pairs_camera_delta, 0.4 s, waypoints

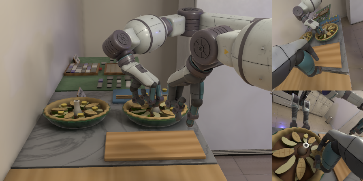R 38 60 1289, 1 95 30, 80 18 -57, 9, tips 24 36 133, 27 75 136, 9 55 83. L 132 73 977, 0 95 31, 54 26 -80, 14, tips 21 -34 153, 23 -83 155, 8 -54 93. Camera 513, 0 -95 -30

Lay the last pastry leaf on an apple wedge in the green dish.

R: position x=+1 y=+7 z=-4 rotation rx=+0.0 ry=-2.8 rz=-0.9 grip=-9 thumb thumb_x=+0 thumb_y=+3 thumb_z=-1 index index_x=+1 index_y=-3 index_z=-1 middle middle_x=+0 middle_y=+0 middle_z=+0 | L: position x=+0 y=+0 z=+0 grip=+1 thumb thumb_x=+0 thumb_y=+0 thumb_z=+0 index index_x=+0 index_y=+0 index_z=+0 middle middle_x=+0 middle_y=+0 middle_z=+0
